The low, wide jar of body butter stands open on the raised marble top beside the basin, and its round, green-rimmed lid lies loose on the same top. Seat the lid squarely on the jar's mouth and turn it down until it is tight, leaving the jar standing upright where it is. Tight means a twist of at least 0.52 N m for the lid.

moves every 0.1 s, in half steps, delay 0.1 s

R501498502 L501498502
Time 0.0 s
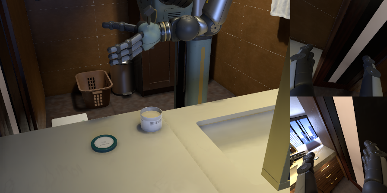C528 R398535559467507406409524534126t500425645i523574647m500574647r477574647e424542702 L469559454402507481480463591126t500576645i523426647m500426647r477426647e568487474

L501498497506498499500t500496500i500504500m500504500r500504500
L501498490515496494500t500492500i500508500m500508500r500508500
L502500483526494489500t500490500i500510500m500510500r500510500
L501502474539490487500t500490500i500510500m500510500r500510500
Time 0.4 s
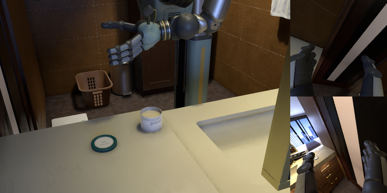C528 R398535559467508406409524534126t500425645i523574647m500574647r477574647e424542702 L469560453403511480477457587120t500570645i523432647m500432647r477432647e568485476

L500502468548484483500t500491500i500510500m500510500r500510500
L500504461558478480500t500492500i500510500m500510500r500510500
L498504462558474480500t500494500i500510500m500510500r500510500e464444545
L497506467553474483500t500494500i500504500m500504500r500504500e518478543
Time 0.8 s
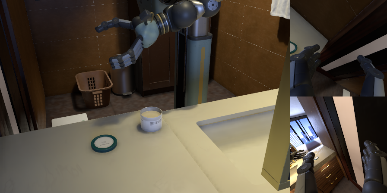C528 R398535559467507406409524534126t500425645i523574647m500574647r477574647e424542702 L469561444408532476460432561097t500560646i523445647m500445647r477445647e562473484

L500506468548472483500t500493500i500504500m500504500r500504500e557508534
L502506464551464484500t500500499i500501500m500501500r500501500e545512522
L502508460555456484500t500490501i500508500m500508500r500508500e524510505
L496514458558448484500t500501500i500502500m500502500r500502500e520522486
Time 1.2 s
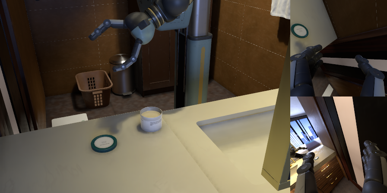C528 R398534559467507406409524533126t500425645i523574647m500574647r477574647e424542702 L468563438418550473444422527088t500555646i523449647m500449647r477449647e568472491

L495516459556442485500t500498500e515536466
L497518460555436486500t500499499i500498500m500498500r500498500e507548449
R504498502 L500518461554432489500e492554435
L500520461553426492500e465538437
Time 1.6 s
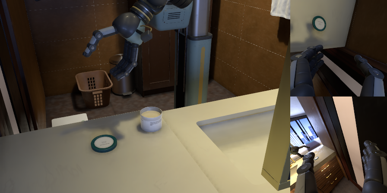C528 R398535559467508406409524534126t500425645i523574647m500574647r477574647e424542702 L467568427439573468439431460083t500552646i523451647m500451647r477451647e572480484

L498522462552420493500e437516444
L498526464547414493500
L497526467544412495500
L498528469541410499500
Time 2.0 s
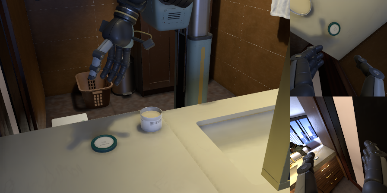C528 R398535559467508406409524534126t500425645i523574647m500574647r477574647e425542702 L467573418462587469478459412082t500551645i523451647m500451647r477451647e562486472

L499530470539406500500
L500530472538406501500e423518464
L499530475535404500500
L499530479531404498500
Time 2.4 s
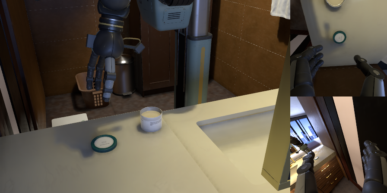C528 R398535559467508406409524534126t500425645i523574647m500574647r477574647e425542702 L467580412482596477544487411082t500551645i523451647m500451647r477451647e546490463

L499530482528404497500
L499526487526414496500
L499522491523426496500e435514492
L500518493517442497500e442508497
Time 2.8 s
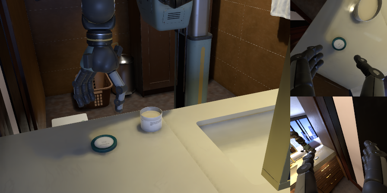C528 R398535559467508406409524534126t500425645i523574647m500574647r477574647e425542702 L467586408495599490587500451082t500551645i523451647m500451647r477451647e530495458

L501512497511456496500e457510498
L502506499508472498500
L503502501504484500500
L503500501502492499500
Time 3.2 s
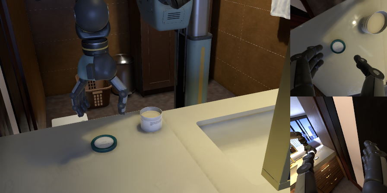C528 R398535559467508406409524534126t500425645i523574647m500574647r477574647e425542702 L466590407499600500599500485082t500551645i523451647m500451647r477451647e522497457

hold
hold
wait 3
L502496503
L503496505
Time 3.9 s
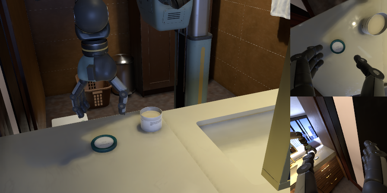C528 R398535559467508406409524534126t500425645i523574647m500574647r477574647e425542702 L466590407500600500599500487082t500551645i523451647m500451647r477451647e521497457

hold
hold
hold
L502510499
L500524496
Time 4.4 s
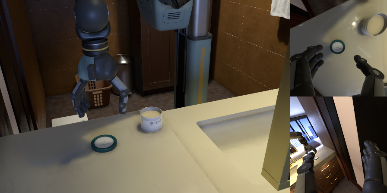C528 R398535559467508406409524534126t500425645i523574647m500574647r477574647e425542702 L467590407500600500599500487082t500551645i523451647m500451647r477451647e521497457

L498544492
L497556490
L500560493
L501558497
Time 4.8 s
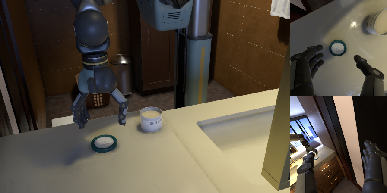C528 R398535559467508406409524534126t500425645i523574647m500574647r477574647e425542702 L466597406500600500599500487082t500551645i523451647m500451647r477451647e519502455

L500550500
L501540502
L501526502
L501518502
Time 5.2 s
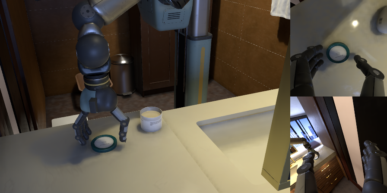C528 R398535559467508406409524534126t500425645i523574647m500574647r477574647e425542702 L466611404500600500599500487082t500551645i523451647m500451647r477451647e517508453

L501512502
L504510502
Li500499500m500499500r500499500
hold
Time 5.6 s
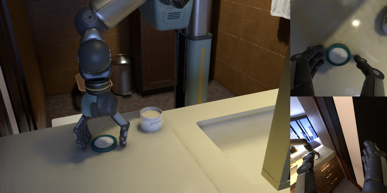C528 R398535559467507406409524533126t500425645i523574647m500574647r477574647e425542702 L466613404499600500599501487082t500551645i523451647m500451647r477451647e517509452

hold
L504504502t500496500i500503500m500503500r500503500
L504498502t500494500i500505500m500505500r500505500
hold
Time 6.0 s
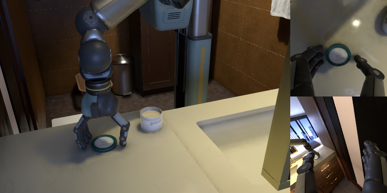C528 R398535559467507406409524534126t500425645i523574647m500574647r477574647e425542702 L465613404499600500599501487081t500550645i523452646m500452647r477452647e517509452

L504498502i500505500m500505500r500505500
Li500505500m500505500r500505500
L504498502i500505500m500505500r500505500
Lt500498500i500505500m500505500r500505500
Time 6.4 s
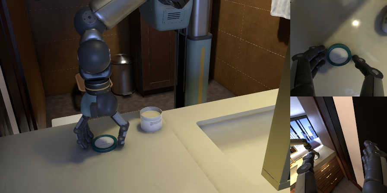C528 R398535559467507406409524534126t500425645i523574647m500574647r477574647e425542702 L466613405499600500599501487071t500546645i523457646m500457646r477457646e517509452

Lt500496500i500505500m500505500r500505500
Lt500501500i500505500m500501500r500505500
Lt500501500i500505500r500505500
Li500505500r500505500
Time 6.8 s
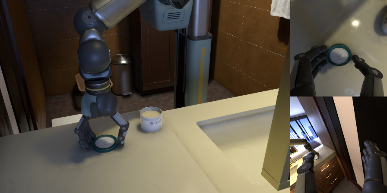C528 R398535559467507406409524533126t500425645i523574647m500574647r477574647e425542702 L466613405500600500599500487070t500546645i523463646m500458646r477461646e517509453

Li500505500r500505500
Li500505500r500505500
Li500505500r500505500
Li500499500r500505500
Li500499500r500505500
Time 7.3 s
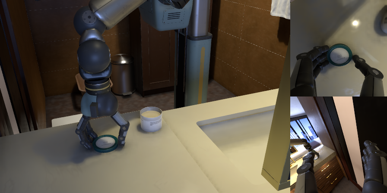C528 R398535559467507406409524533126t500425645i523574647m500574647r477574647e425542702 L466613405500600500599500487070t500547645i523467647m500459646r477467647e517509453

Lt500498500i500501500m500501500r500501500
Lt500494500i500504500m500503500r500501500
Lt500491500i500505500m500504500r500503500
Lt500490499i500505499m500504499r500504499
Lt500490499i500506499m500505500r500506499
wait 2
L501496502
L501492502
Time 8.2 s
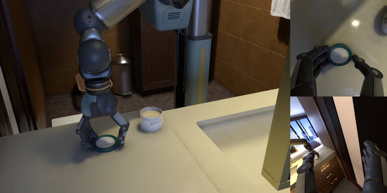C528 R398535559467508406409524533126t500425645i523574647m500574647r477574647e425542702 L466613405500600500599500487067t500545645i523467647m500460647r477468646e517509453

L502482503
L505468504500498500500
L510454508500490500500
L517442513500482500500
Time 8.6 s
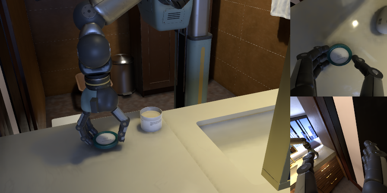C528 R398535559467508406409524534126t500425645i523574647m500574647r477574647e425542702 L466608405500600500599500489067t500545645i523467647m500460647r477468647e518507453

L534434522500468500500
L549430529500452500500
L562440535500440500500e573476510
L573452541499432498500e575466521
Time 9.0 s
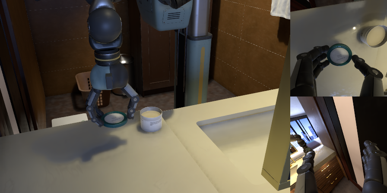C528 R398535559467507406409524533126t500425645i523574647m500574647r477574647e425542702 L474595409499600500599501517067t500545645i523467647m500460647r477468647e529503454

L577466545501428497500e574464526
L578478547502428499500e572464532
L571488542502436499500e566478529
L561496536500446500500e559496521
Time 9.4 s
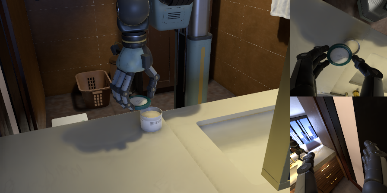C528 R398535559467507406409524533126t500425645i523574647m500574647r477574647e425542702 L491589418500600500577500564067t500545645i523467647m500460647r477468647e547496459

L546500526500460500500
L534500519502474499500
L521502513502484499500
L512500509499490498500
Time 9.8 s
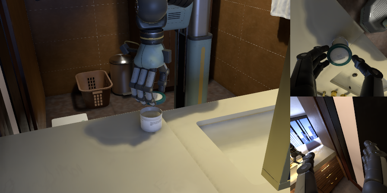C528 R398535559467507406409524533126t500425645i523574647m500574647r477574647e425542702 L500589423500600500557500582067t500545645i523467647m500460647r477468647e558495464

hold
hold
hold
L501506502503500505500
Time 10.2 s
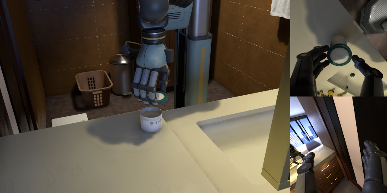C528 R398535559467508406409524533126t500425645i523574647m500574647r477574647e425542702 L501589424500600500554500584067t500545645i523467647m500460647r477468647e559495464

L499514503506500510500
L500522500509502516500
L502530499513500518500
L502530499512500516500
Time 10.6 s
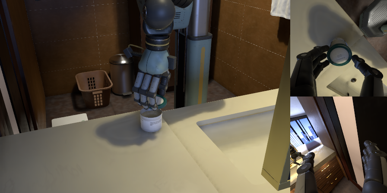C528 R398535559467507406409524533126t500425645i523574647m500574647r477574647e425542702 L500594424492600505555500584067t500545645i523467647m500460647r477468647e562498464

L501524502507500512500
L500518504502500508500
L500514504
L499508503
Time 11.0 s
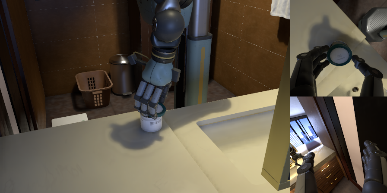C528 R398535559467508406409524534126t500425645i523574647m500574647r477574647e425542702 L500599424484598510555500584067t500545645i523467647m500460647r477468647e565502463

L499504503
L498500504
L495498508
L493498509
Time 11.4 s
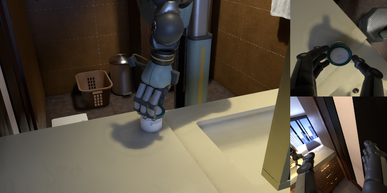C528 R398535559467508406409524534126t500425645i523574647m500574647r477574647e425542702 L499600424484598510554500584067t500545645i523467647m500460647r477468647e565503463

L493498509499500498500
L494500506495500491500
L496502505491500484500
L497504506489500481500
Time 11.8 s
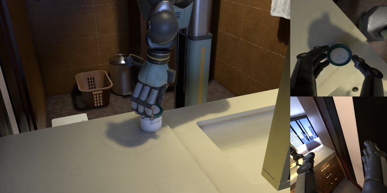C528 R398535559467508406409524534126t500425645i523574647m500574647r477574647e425542702 L498601425488599508554500584067t500545645i523467647m500460647r477468646e564503462

L499502505488500484500
L500504504491500489500
L502504503495500491500
hold
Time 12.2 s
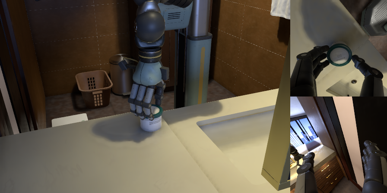C528 R398535559467508406409524534126t500425645i523574647m500574647r477574647e425542702 L497601425499600501554500584067t500545645i523467647m500460647r477468646e559504460

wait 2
Lt500495500i500503500m500503500r500503500
Lt500499500i500500501m500500501r500501500
Lt500501500i500499500m500499500r500499500
hold
Lt500501500i500499500m500499500r500499500
L501500502t500501500i500499500m500499500r500499500
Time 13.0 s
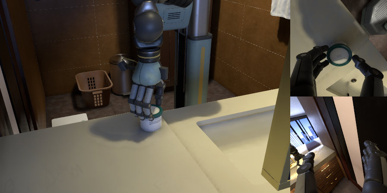C528 R398535559467508406409524534126t500425645i523574647m500574647r477574647e425542702 L497602425500600500554500584070t500546645i523466647m500459647r477467647e558504459

Lt500505500i500495500m500495500r500494500
Lt500505500i500490500r500491500
Li500490500m500497500r500489500
Lt500501500
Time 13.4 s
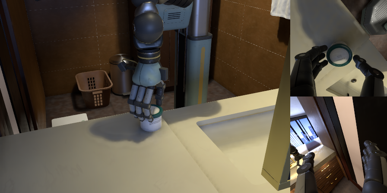C528 R398535559467508406409524534126t500425645i523574647m500574647r477574647e425542702 L497602425500600500554500584076t500549645i523461647m500455647r477462647e558504459

Lt500499500r500496500
Lt500497500i500499500
L502496503
hold
L501492502
